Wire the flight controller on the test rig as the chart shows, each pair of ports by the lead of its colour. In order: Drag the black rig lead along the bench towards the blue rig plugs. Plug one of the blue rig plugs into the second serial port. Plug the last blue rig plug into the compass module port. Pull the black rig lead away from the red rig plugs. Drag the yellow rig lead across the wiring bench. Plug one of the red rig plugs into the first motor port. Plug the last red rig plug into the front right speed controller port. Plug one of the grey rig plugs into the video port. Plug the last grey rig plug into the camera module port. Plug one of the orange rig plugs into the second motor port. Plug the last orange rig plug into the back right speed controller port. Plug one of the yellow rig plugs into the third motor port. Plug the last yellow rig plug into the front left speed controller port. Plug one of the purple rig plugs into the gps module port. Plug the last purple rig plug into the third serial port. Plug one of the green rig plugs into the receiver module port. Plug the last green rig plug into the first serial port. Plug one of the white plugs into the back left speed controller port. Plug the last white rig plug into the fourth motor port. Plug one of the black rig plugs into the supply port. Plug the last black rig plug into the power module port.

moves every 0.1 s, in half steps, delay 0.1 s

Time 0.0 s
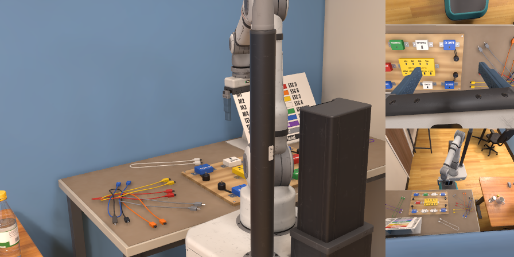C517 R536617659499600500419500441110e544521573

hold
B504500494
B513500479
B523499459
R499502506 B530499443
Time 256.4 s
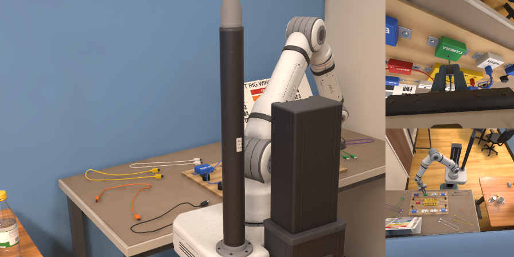C517 R589671695453584526452500412014e580548633

R500504500
R502508500
R502512502498500502500
R502516502
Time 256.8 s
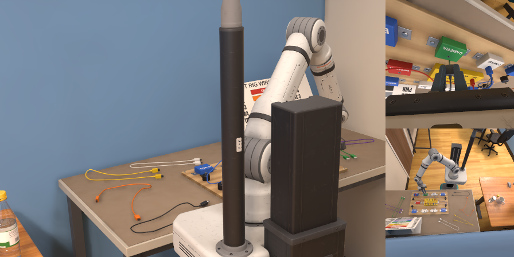C517 R589672695453584526452500412014e580549633

R500522500
R500528500
R498532500
R500528500
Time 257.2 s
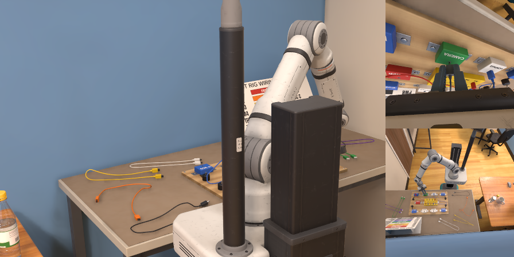C517 R589676695452584526452499412014e582552635

R498524500
R500518500498500498500
R498508500
R498500500
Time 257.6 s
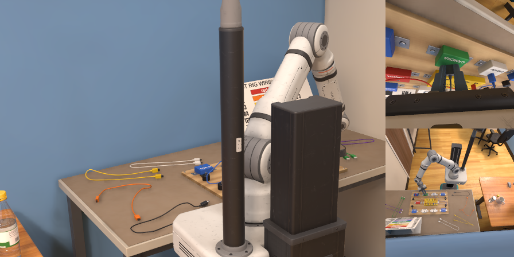C517 R589677695451583527452500412014e583553636

R498498500
hold
R500496500
hold
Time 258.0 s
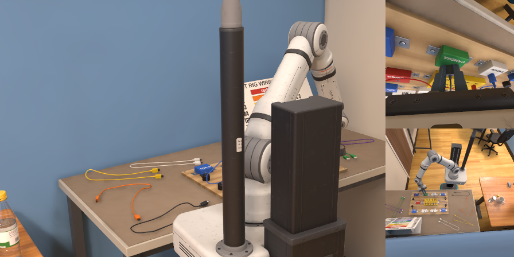C517 R589677695452584526452499412014e582552636

R500496500500500500510
hold
hold
R500500500
hold
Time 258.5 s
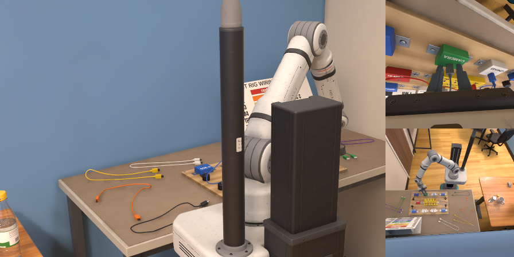C517 R589677695453584526452500412024e582552636

hold
hold
R503470494500500502500
R504440490497500504500
R493414481491500507500
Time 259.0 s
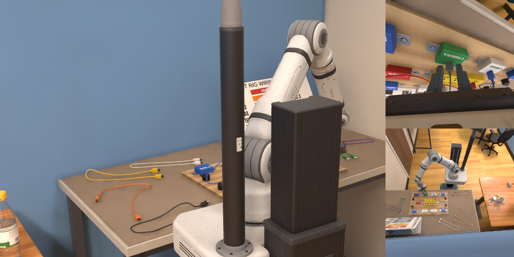C517 R589673695452584525452499412024e582551635

R474408473482500509500
R443416466476500512500
R413434460471500514500
R394456456468500513500
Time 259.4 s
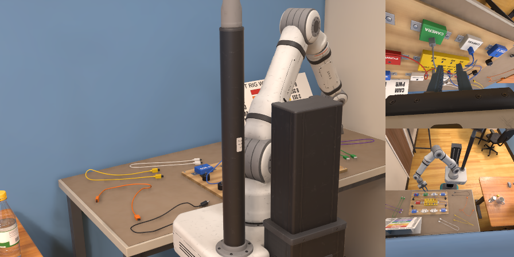C517 R582655689446583515452484414024e575542627

R388472453464500510500
R384482453460500508500
R382488452457500503500
R382494452454498499500
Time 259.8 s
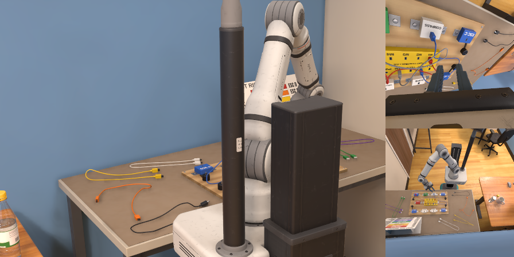C517 R558650680441580494453460421024e563536625

R382496452454498497500
R384498453453498490500
R384498453454498484500
R384500453453498478500
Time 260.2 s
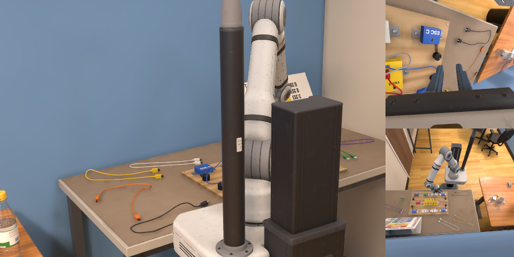C517 R534649670445577467451438438024e552535627

R386500455456498475500
R386500455458496471500
R388500455461496467500
R388502455466496462500
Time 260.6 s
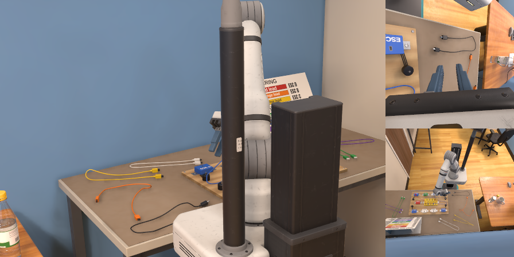C517 R510649660461572442440433457024e537536631

R387502457470496459500
R387506457475494457500
R389508458479494456500
R391514458483494457500
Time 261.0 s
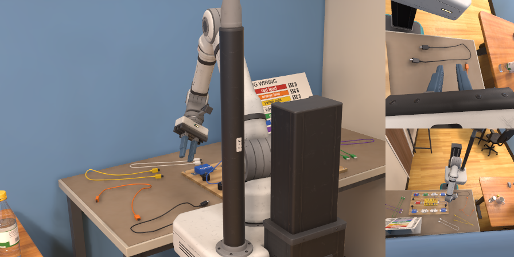C517 R487650651484566427423446467024e519540635

R391518458487494455500
R393528458491494456500
R395538459495494457500
R405554462499494459500
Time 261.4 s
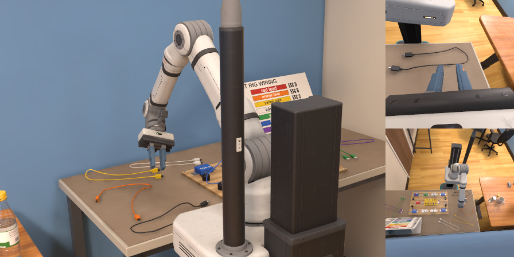C517 R464654642509560421410470467024e499549636

R419568464500494464500
R440576468501494470500
R462576472502496476500
R481568477503498484500
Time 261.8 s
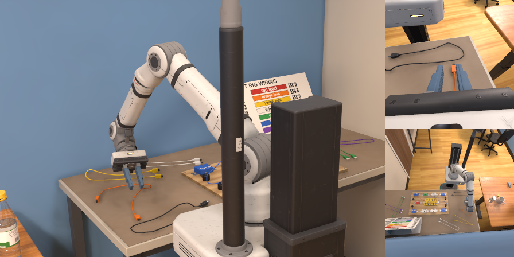C517 R449668635528555422408494462024e479564636

R495558481504498490500
R500534488
R501512494500500500500
hold
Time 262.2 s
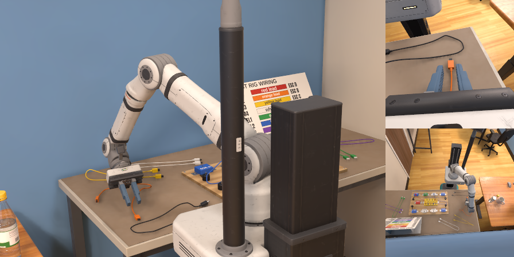C517 R448678632533555423408500461024e472573637

hold
R507510483500502500500
R512522465
R514528464
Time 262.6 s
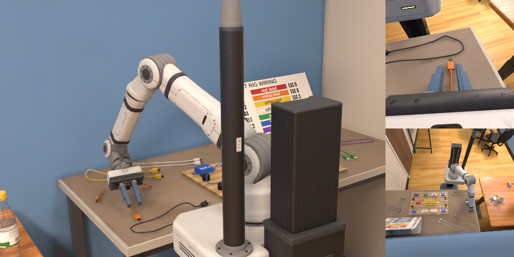C517 R449679629532554422408500462024e472573637

R510530473
R507526483
R501518492
R501508496
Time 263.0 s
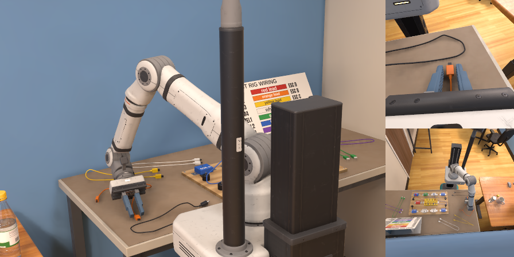C517 R451685624532554422408500462024e470574636

hold
hold
hold
R500500500502500500476
hold
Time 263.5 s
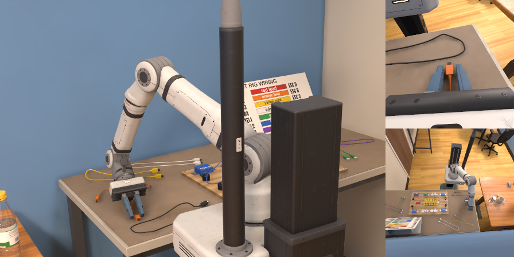C517 R451686624532554422408500462024e470575636

hold
hold
hold
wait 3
R504468503499500504500
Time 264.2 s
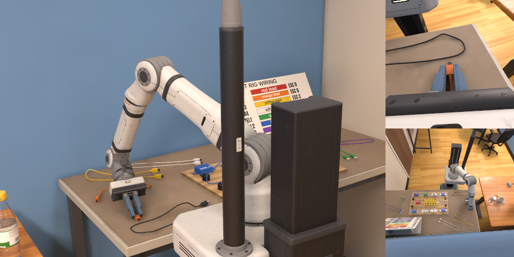C517 R451686624532555423408500462014e470574636

R509432506499500508500
R520404513497496520500
R533396522495494532500
R549398536493492543500
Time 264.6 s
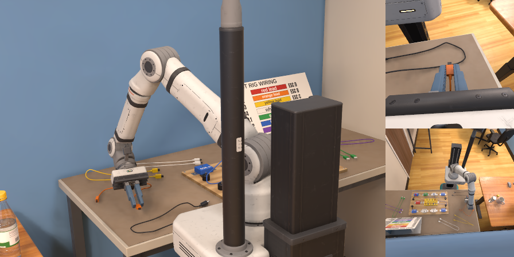C517 R452674625529556423408494461014e476565634

R566406545494490550500
R580424556495488554500
R589444563499486555500
R594464568503484557500
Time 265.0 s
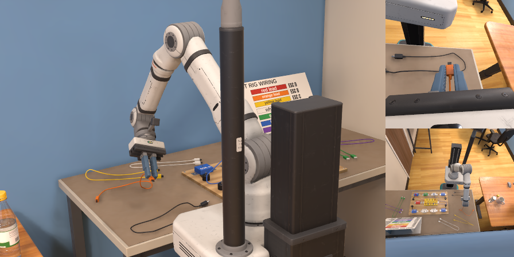C517 R465655635513561422419462456014e495548632

R594476568507484558500
R594486568509482556500
R592492568513482555500
R590496569518480554500
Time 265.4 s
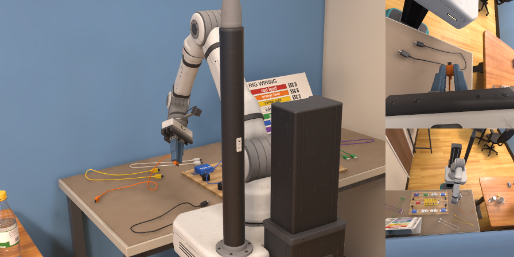C517 R484649649495566425446435446014e513541634

R590498567522480552500
R592500568524478551500
R592502568527478549500
R594502570531476546500
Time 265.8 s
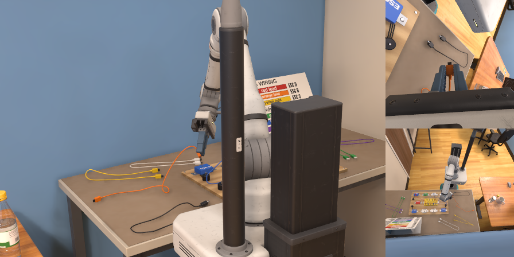C517 R504648663478572434480430431014e527540636

R596502572533474544500
R599504575536474542500
R601508577538474539500
R603512578541474535500
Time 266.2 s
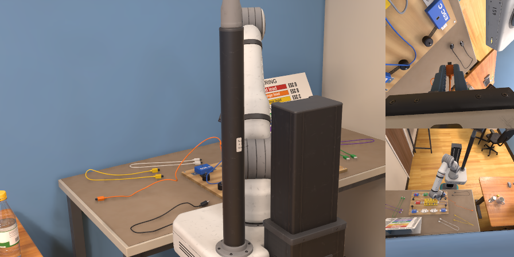C517 R524649677464576446514447416014e541541639

R603518576542472529500
R599534575539474525500
R592550570535476520500
R570568556532480515500
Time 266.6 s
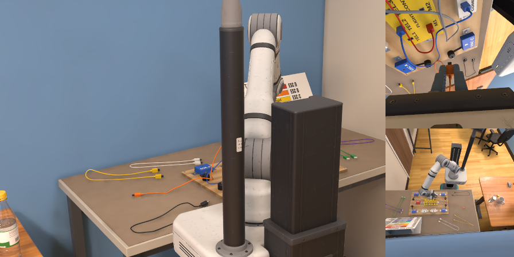C517 R545653693456581461539478411014e553547644

R547578538526484512500
R521578520517488507500
R509566510510494504500
R502540502
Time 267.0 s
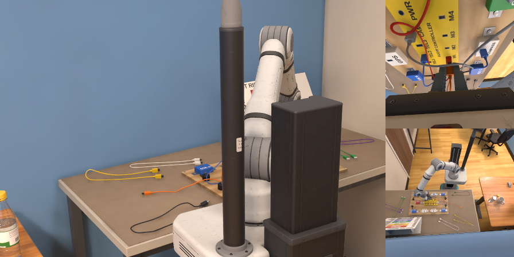C517 R556668701452583470551499414014e562557652

hold
R500500500
hold
hold
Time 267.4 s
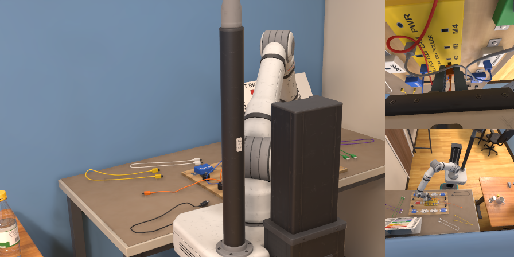C517 R557673702452583472551501414014e563560653

hold
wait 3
R498506500500498500500
R496510499
R498514500
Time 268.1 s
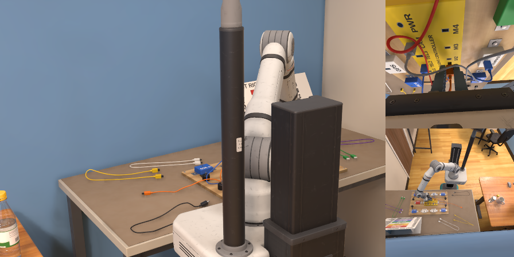C517 R557674702452583471552500415014e563560654

R500514500
R500512500
R500508500
R498508500
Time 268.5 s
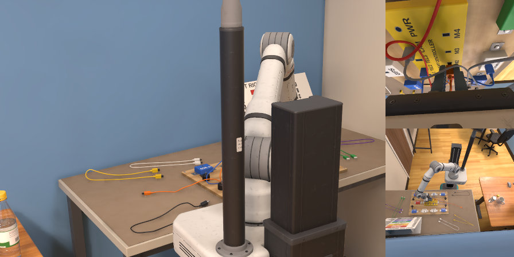C517 R556676702452583471552500415014e563561655

R498510500
hold
R498508500500500498500
hold
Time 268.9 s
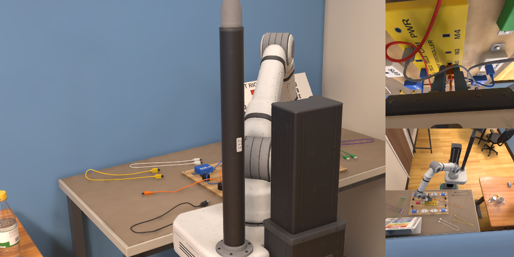C517 R556676702452583471552500415014e563562655

hold
R498512500
R500516500500502498500
R500524500
R500528500
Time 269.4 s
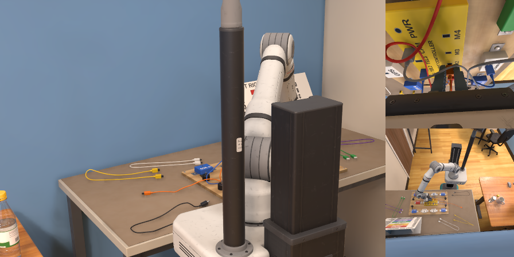C517 R556676702452583471552500414014e563562655

R500528500
R500520500
R498510500
R498500500
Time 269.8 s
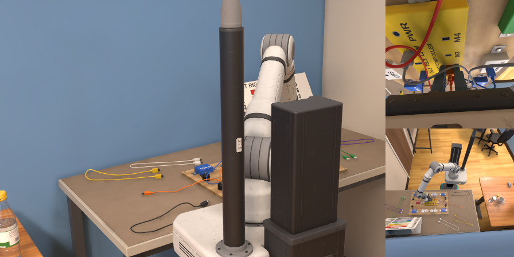C517 R556677702452583471552500414014e563563656

R498498500
hold
hold
R500498500500500500510
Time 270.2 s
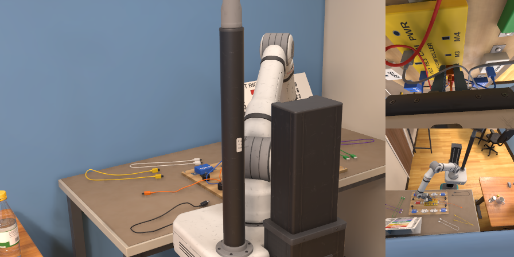C517 R556677702453584472551500414014e563562655

hold
hold
hold
hold
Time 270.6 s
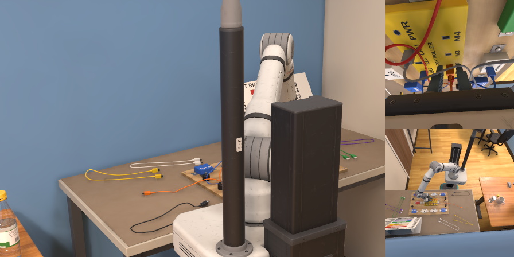C517 R556677702453584472551500414024e563562655

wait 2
R504470503498502500500
R507436505496508499500
R502410502488524500500
R488404498478542498500
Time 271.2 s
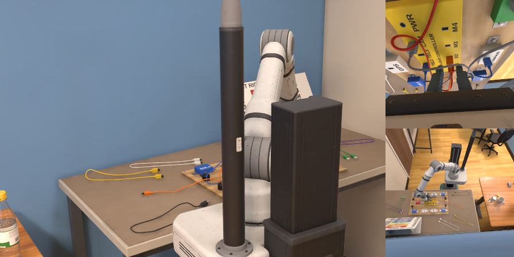C517 R557669703452583472548498412024e562559653

R465416490470550497500
R442432482466552498500
R429454476464552498500
R425472474464552498500
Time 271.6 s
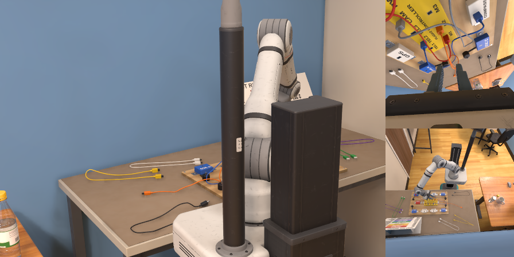C517 R549653700443578473514477404024e560550646

R425484474462552498500
R427488476460550498500
R429494476460548498500
R431496477458548495500
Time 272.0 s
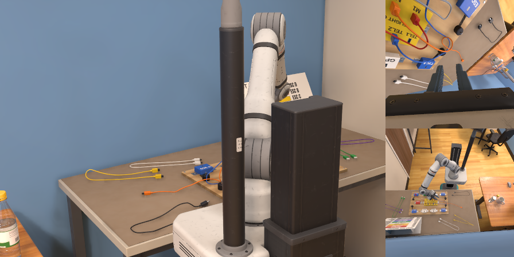C517 R533649695435572475480452415024e554545642

R433498477456548495500
R434498479456548495500
R434498479456546495500
R437498478456544497500
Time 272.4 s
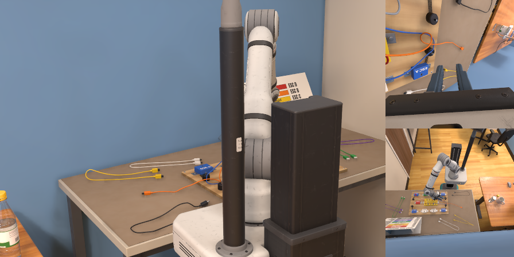C517 R519649691429567477453431445024e549543640

R437500478454544497500
R438500480454544495500
R436500480454544495500
R437500478452542494500
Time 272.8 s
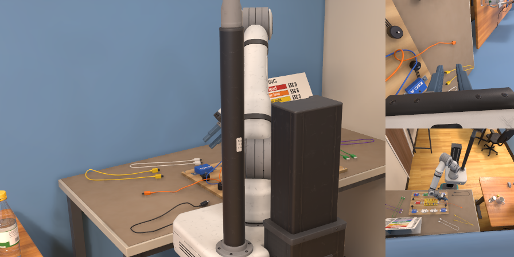C517 R506649686424562479439422487024e545541638

R439502478450542494500
R438504480452540494500
R436506480452540494500
R434508479450540494500
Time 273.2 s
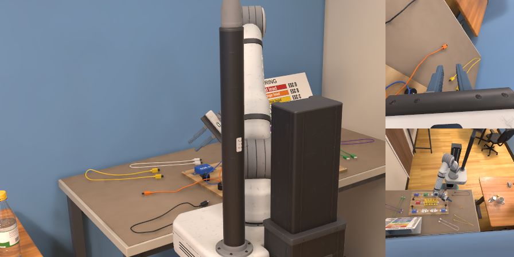C517 R493649682421558481439427532024e539540637

R435514477450540494500
R435520477450540494500
R437530478450540494500
R438538482451538492500
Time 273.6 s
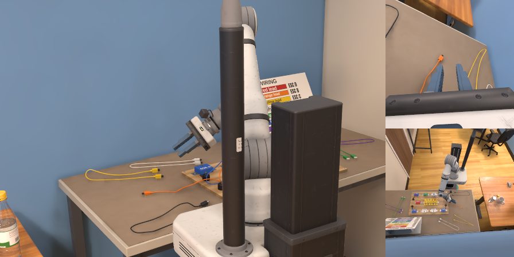C517 R479653677418555484452449571024e533540637

R444552483451538492500
R448562485450538494500
R456570487454536495500
R461572490459532493500
